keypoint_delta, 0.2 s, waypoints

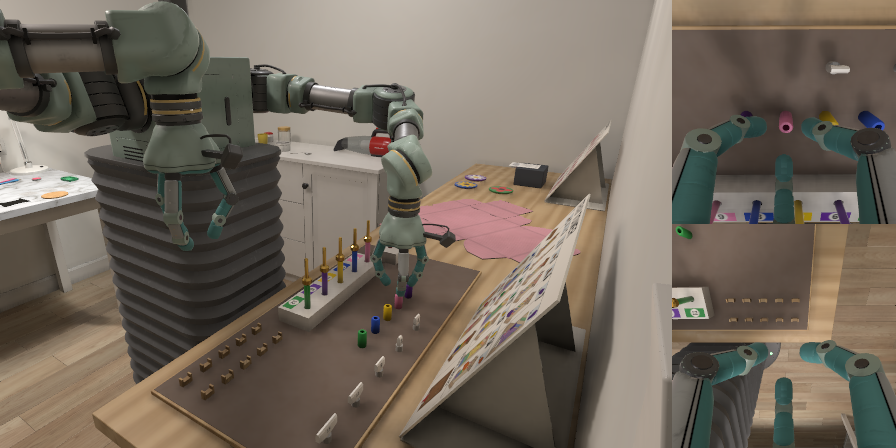R -197 216 540, 1 100 -1, -89 0 -46, 35, tips 0 -26 146, 22 13 146, -23 13 146. L 126 409 752, 0 100 1, -5 1 -100, 39, tips 0 27 146, 24 -13 147, -24 -13 146. Base. Camera 1274, 0 35 94, 100 0 0

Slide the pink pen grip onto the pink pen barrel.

R500500500496500498504500502t500500500i500500500m500500500 L499520499502500508500501490t500496500i495503499m504502500 B500500500
